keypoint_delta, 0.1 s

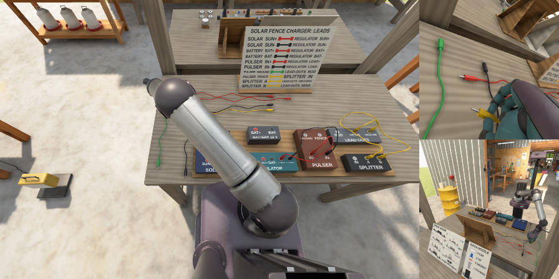R -167 744 626, 1 100 -1, 56 0 83, 0, tips 19 36 105, 19 57 108, 6 44 63, -10 42 56, -22 42 51. Base. Head 0 62. Camera 1643, 0 88 47, 100 0 0

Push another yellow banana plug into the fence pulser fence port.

R545471493510500488508500489t502521487i505478483m500500500r500500500l501499500 B500500500
